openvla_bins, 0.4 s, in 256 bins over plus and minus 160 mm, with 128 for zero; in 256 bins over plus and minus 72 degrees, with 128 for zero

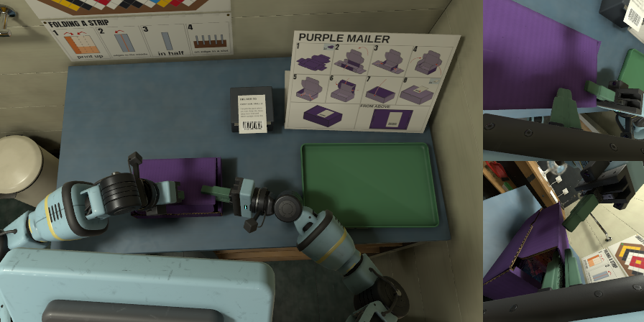R -88 78 1043, -97 -15 17, -4 -60 -80, 6. L -155 85 1014, 42 9 90, 90 -16 -40, 0. Base. Camera 1945, -1 -30 -95

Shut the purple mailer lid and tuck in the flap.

129 127 127 128 128 128 46 128 130 129 127 128 129 1 128 128 128
